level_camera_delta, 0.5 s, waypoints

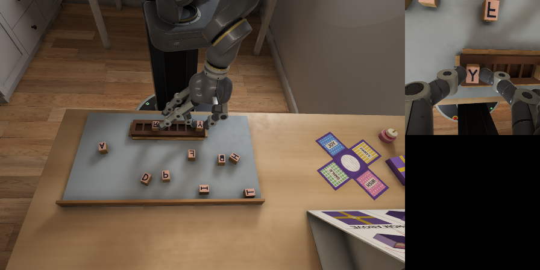R 34 549 404, -14 98 -15, -99 -14 -3, 16, tips 0 -21 175, 30 114 166, 0 19 178, -30 106 171. Camera 1406, 6 84 55, 100 -7 0

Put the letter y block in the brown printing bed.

R495503504491500487485t500504499i500500500m500494498r500500500
